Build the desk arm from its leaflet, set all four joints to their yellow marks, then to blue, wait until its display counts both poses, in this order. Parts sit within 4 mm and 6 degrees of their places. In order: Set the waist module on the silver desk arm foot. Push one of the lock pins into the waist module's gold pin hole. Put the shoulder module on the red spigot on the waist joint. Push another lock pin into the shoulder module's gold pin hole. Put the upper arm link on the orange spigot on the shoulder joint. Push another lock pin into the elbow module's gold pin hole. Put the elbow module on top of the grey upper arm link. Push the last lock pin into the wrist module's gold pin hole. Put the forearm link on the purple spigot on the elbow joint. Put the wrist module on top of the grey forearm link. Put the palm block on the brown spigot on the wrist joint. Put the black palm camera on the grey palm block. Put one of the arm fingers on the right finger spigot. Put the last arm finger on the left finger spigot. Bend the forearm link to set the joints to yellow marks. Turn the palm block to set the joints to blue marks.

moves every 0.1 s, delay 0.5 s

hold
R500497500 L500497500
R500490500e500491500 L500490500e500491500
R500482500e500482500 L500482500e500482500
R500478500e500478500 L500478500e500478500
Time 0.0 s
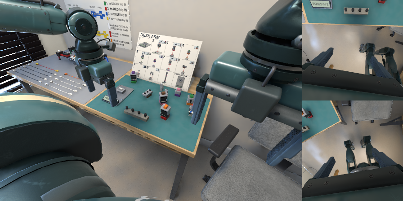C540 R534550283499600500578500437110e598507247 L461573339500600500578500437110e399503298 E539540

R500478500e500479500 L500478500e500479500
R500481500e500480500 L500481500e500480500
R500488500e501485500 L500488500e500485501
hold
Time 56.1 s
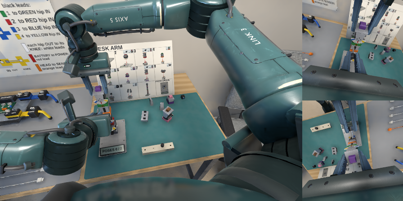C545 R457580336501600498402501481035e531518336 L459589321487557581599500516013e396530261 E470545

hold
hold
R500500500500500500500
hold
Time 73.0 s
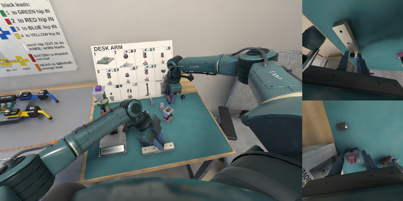C545 R527636385500600500526500404054e574551334 L514633317554582481533500594024e437578270 E470545

hold
hold
hold
R500486499500503501500 L500489500
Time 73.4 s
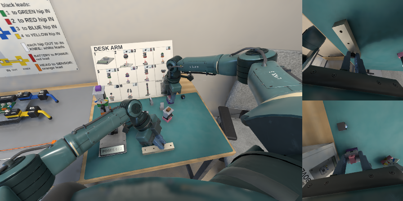C545 R527636385500600500526500404035e573551334 L514633317554582481533500594013e437578270 E470545

R498470498500507501500 L498477500501501501500
R493455494500514500500 L489469499503506508500e490477511
R485448489499520500500 L477466498506511516500e489466515
R476448483499523500500 L464464498510515521500e484460513
R469452478499524500500 L454464498513518524500
R463457474499524500500 L448465499515519524500
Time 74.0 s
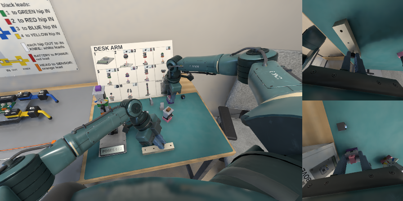C545 R527634385500600500525500403035e574550334 L514632317554582481533500594013e436578270 E470545

R460461472499524500500 L447466501516519523500
R459463471500524500500e481483506 L446466502518519523500
R458463470500524501500 L447465503520519521500
R459463470500524501500 L448465504522519519500e464462486
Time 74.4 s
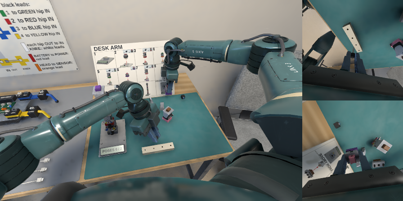C545 R521613381500600500498500400035e577542334 L504617316534593483547499588013e431565275 E470545

R459463471499524500500 L449465506523519518500e462464479
R459462471499524500500 L450465507524518516500e459471472
R459462471500524500500 L450465508525518513500e457477464
R460461471500524501500 L451464510526519511500e455482455
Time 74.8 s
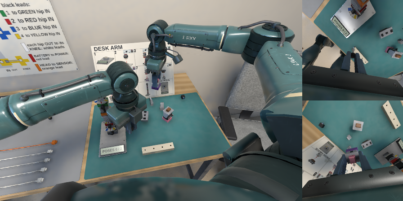C545 R504595369500600500463500407035e571535336 L482601316497600504570499571013e419547275 E470545

R460461471500524501500 L454466512525518510500
R459463471500524501500 L465473515521515507500
R460470472500522500500 L477483516515511504500
R467488477499519500500 L488492511508505502500
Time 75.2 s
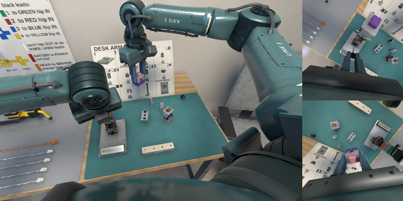C545 R486578356500600500432500426035e559528338 L459586319478588542588500548013e403533266 E470545

R475506483499516501500
R486522491500512501500 L500500501501500500500
R495527497500508500500
R499518499500504500500
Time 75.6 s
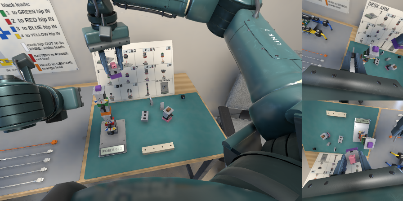C545 R469561343500600500411500455035e543518337 L440572324482564575597500523013e385528246 E470545

R500506500
hold
hold
R500501502499499499500
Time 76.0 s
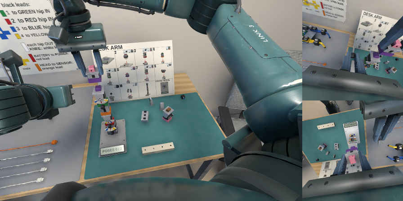C545 R458562335500600500402500478035e532517335 L437570327485557581598500518013e382529242 E470545

R500502504498499498500
R500504503
R500506501
R500507500
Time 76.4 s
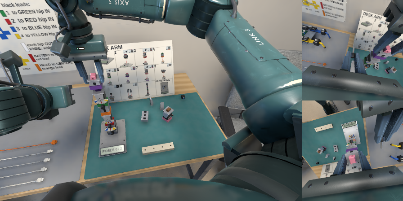C545 R458567335500600500402500482035e532519336 L437570327485557581598500518013e382530242 E470545

R500506500
hold
hold
R500500500
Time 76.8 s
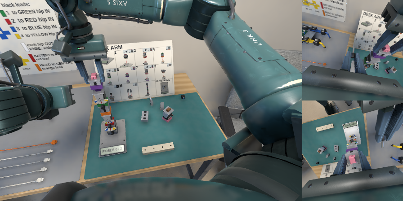C545 R458568336501600498402501481035e531520336 L437570327485557581598500518013e382530242 E470545

hold
R500501500
R500504500
R500507500
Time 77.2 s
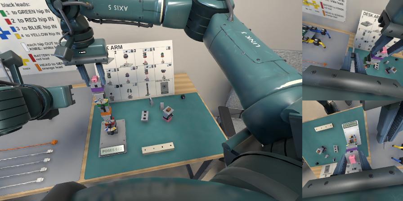C545 R457570336501600498402501481035e532521336 L437570327485557581598500518013e382530242 E470545

R500509500
R500513500
R501513501
R500511501
R500504502
R500498502
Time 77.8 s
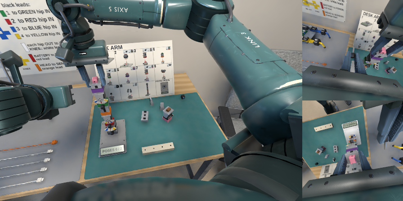C545 R457571336501600498402501481035e532521336 L437570327485557581598500518013e382530243 E470545

R500497501
hold
hold
hold
R500500500500500500500
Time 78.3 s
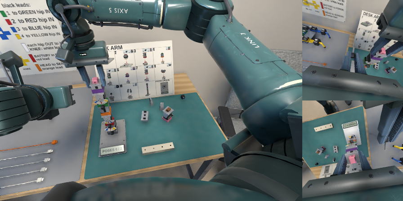C545 R457571336501600498402501481035e531522336 L437570327485557581598500518013e382530243 E470545

hold
hold
hold
R500500500500500500515
hold
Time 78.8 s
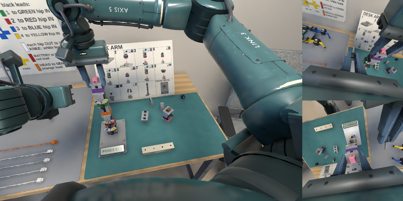C545 R458571336501600497402501481035e532522336 L437570327485557581598500518013e382529242 E470545

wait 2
R500499500 L500499500
R500490500 L501493496
R500477500500499500500 L502486492
R503468500500494500500 L500481498
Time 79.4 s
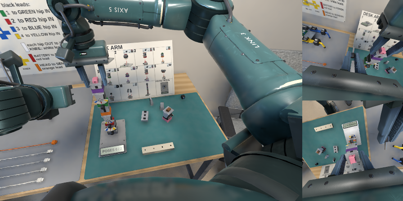C545 R457571336501600498402501481047e532522336 L437570327485557581598500518013e382530242 E470545

R506466501500487500504 L498480508
R519478506500479500500 L499486509
R533494510500472500500
R542512513501467500500
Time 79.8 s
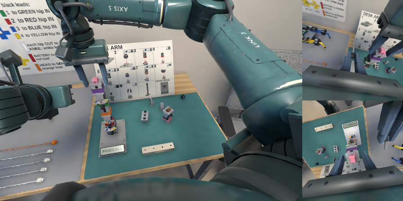C545 R457569336501600497402501481050e532521336 L437569326485557581598500518013e382529242 E470545

R545526514501464500500
R544535513500463500500
R542537512499462500500
R540539512500462500500
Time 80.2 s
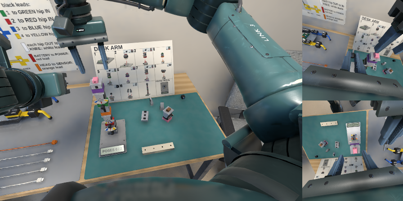C545 R462557337502600498407501462054e534516335 L437561327485557580598500518013e383525242 E470545

R539540512500462500500
R539542512500462500500
R537542511500463500500
R536543511500462500500e533514488
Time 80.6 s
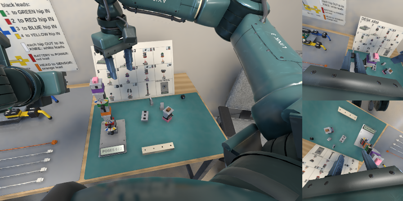C545 R480566343501600500439501421054e553523338 L437561327485557581598500518013e383525242 E470545

R536544511500462500500
R535545510500462500500
R532545509500463500500
R524540507500469499500
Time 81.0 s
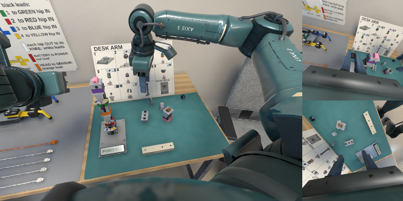C545 R498584348500600500492500400054e571534336 L437561327485557581598500518013e383525242 E470545

R515533505500478499500
R507520503500488500500
hold
R500500500
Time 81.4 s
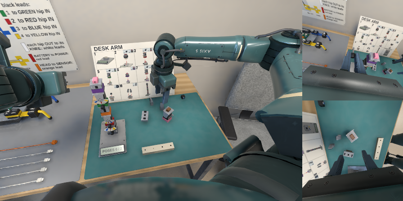C545 R513603353499600500547500412054e585540331 L437561327485557581598500518013e383525242 E470545

hold
R500501500
R500510500500501500500
R501521500
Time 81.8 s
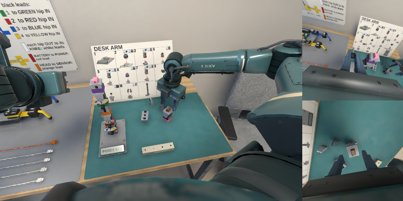C545 R521617355500600500574500433054e588544328 L437561327485557581598500519013e383525242 E470545

R500523500501501500500
R500520500
R500518500
R500519500
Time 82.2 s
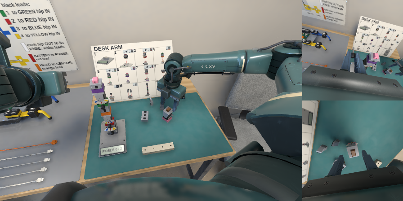C545 R521618355500600500574500433054e588544328 L437561327485557581598500518013e383525242 E470545

R500523500e493505503
R500527500
R500519501
hold
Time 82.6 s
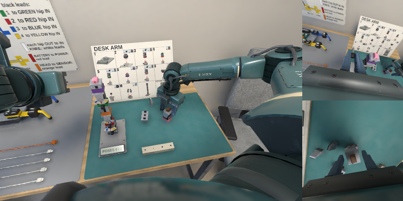C545 R521627355500600500574500432054e587548329 L437561327485557581598500518013e383525242 E470545

hold
R500499500500500500460
R500500500500500499460
R500500500500500500460
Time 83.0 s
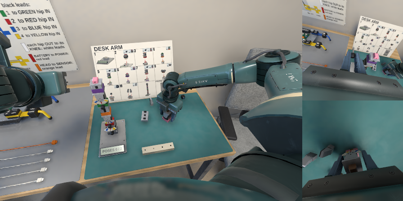C545 R521638355500600500574500432054e584550330 L437561327485557581598500519013e383525242 E470545

R500500500500500500460
R500500500500500500490
R500500500500500500490
R500500500500500500490
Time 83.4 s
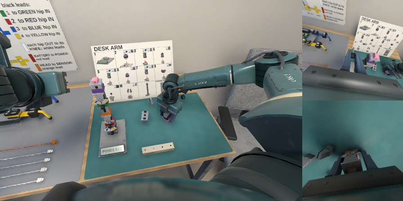C545 R521638355500600500573500432049e584551330 L437561327485557581598500518013e383525242 E470545

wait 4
R500487500500504500500
R499472499500510500500
R494457498500519500500
R487449496499527500500
R479447494499531500500
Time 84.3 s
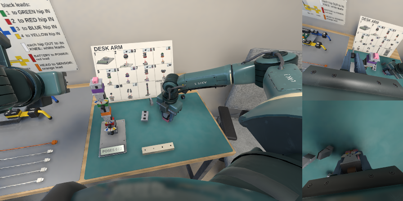C545 R521639355500600500573500432035e584551330 L437561327485557581598500518013e383525242 E470545

R472449491500532500500
R467452489500532500500e481484511
R465455489499532501500
R463456489499532501500
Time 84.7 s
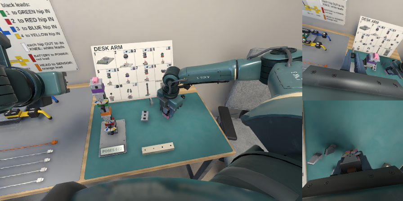C545 R520628355500600501562500422036e586548329 L437561327485557581598500518013e383525242 E470545

R462457489500532500500
R462457489500532500500
R462456488500533500500
R462456488500533500500
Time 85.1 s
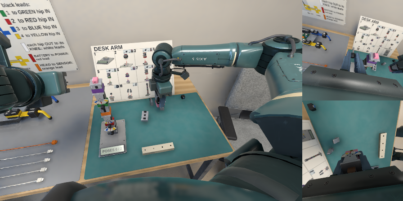C545 R509605351500600500519500402036e581542333 L437561327485557581598500519013e383525242 E470545

R463456489500532501500
R464456489500532501500e463473499
R463456489500532500500e462470495
R462458488500531500500
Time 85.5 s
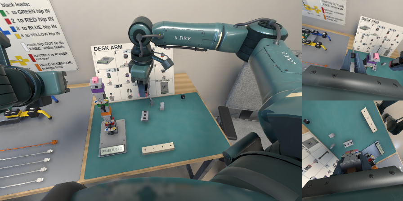C545 R492586346500600500471500404036e567535337 L437561327485557581598500519013e383525242 E470545

R464464489500530500500
R470482491501525501500
R477502493501519501500
R487518497500514500500
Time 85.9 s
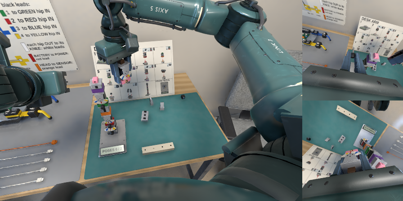C545 R476567341500600499429499429036e550525338 L437561327485557581598500519013e383525242 E470545

R495525499499510500500
R499517500500506501500
hold
R500500500500500500500
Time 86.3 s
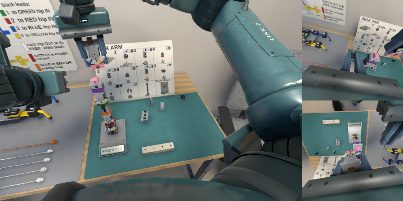C545 R461553337500600500406500466036e534515335 L437561327485557581598500519013e383525242 E470545

hold
hold
R501503501498498498500
R501506501497497497500
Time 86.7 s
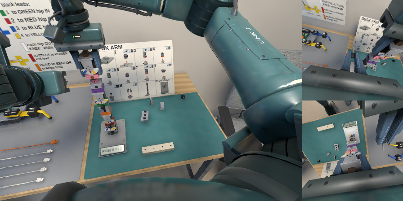C545 R457561336500600499402499482036e532518335 L437561327485557581598500518013e383525242 E470545

R500507501
R500506500499500499500
R500505500
R500505500500500500500
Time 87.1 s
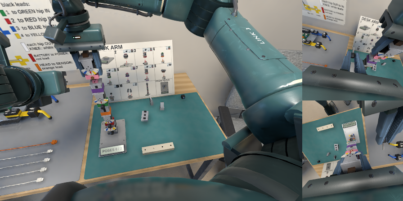C545 R457561336500600499402499482036e532518335 L437561327485557581598500518013e383525242 E470545

R500505500
hold
hold
hold
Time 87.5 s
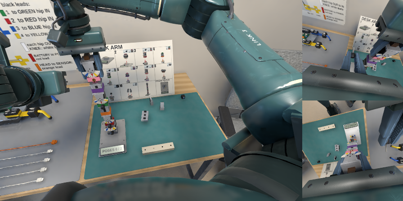C545 R458563336503600496402502480036e530520335 L437561327485557581598500519013e383525242 E470545

R500506500 L511501490
R500511500 L525503480e507495511
R500514500 L543505483499500500500e520492529
R501516501 L553506494499501500500e534494543
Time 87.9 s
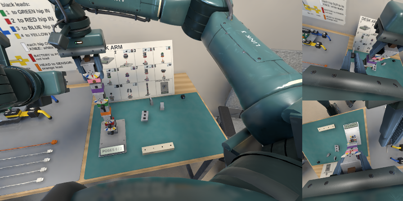C545 R457564336503600496402502479036e530520335 L437561327485557581598500518013e383525242 E470545

R501513502 L543505504
R501512501 L524504509
R500505501 L509502507
R500500501
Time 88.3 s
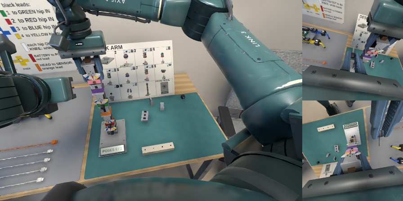C545 R457565336502600497402501480036e530521336 L444562322485557581598500518013e384525244 E470545

R500501500
R500503499
R500504499
R500504500
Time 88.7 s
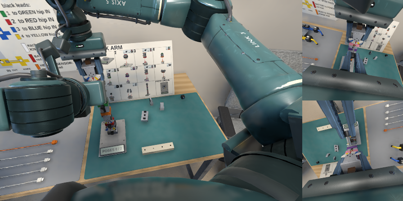C545 R457566336502600497402501479036e530521336 L460563323485558580598500518013e396523259 E470545

hold
hold
L499506503499500500500
L498511506
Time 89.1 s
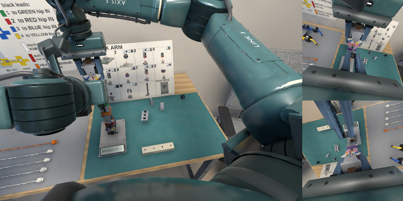C545 R457566336502600497402502480036e530521336 L460563323486558580598500518013e396523259 E470545

L498510507
L498505507
L499502507
L499501507
L498500508
L498500508
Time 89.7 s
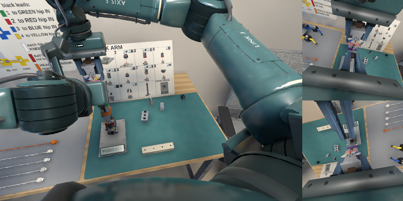C545 R457566336502600497402502480036e530521336 L460566324486559580598500518013e396525259 E470545

L498501507
hold
hold
hold
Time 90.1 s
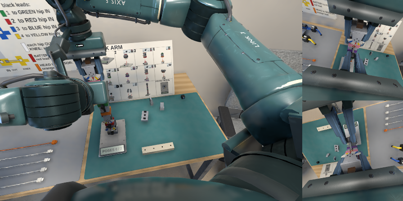C545 R457566336502600497402502480036e530521336 L459567327486558580598500518013e396526260 E470545

L499501504
L499501507
L499501506
L499501503499500500510
